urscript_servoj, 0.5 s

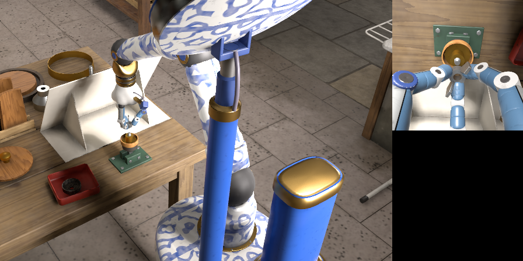R joints 1 25 7 97 -4 59 -57, 523 40 959, -1 -1 -100, 41 91 -1, 14, tips 0 -16 146, 13 8 146, -12 7 146. Torso joints 497. Base. Camera -637 643 1968, 63 -47 -62, -57 -82 4
servoj([0.0092, 0.4289, 0.1290, 1.6954, -0.0725, 1.0299, -1.0008])
rq_move(230)
set_thumb([0.000, -0.016, 0.146])
set_index([0.013, 0.008, 0.146])
set_middle([-0.012, 0.007, 0.146])
set_torso([0.497])
set_base([0.000, 0.000, 0.0000])

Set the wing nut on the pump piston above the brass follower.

servoj([-0.0108, 0.4641, 0.1208, 1.6832, -0.0984, 1.0290, -0.9756])
rq_move(255)
set_thumb([0.000, 0.002, 0.137])
set_index([-0.009, -0.008, 0.130])
set_middle([0.012, -0.004, 0.131])
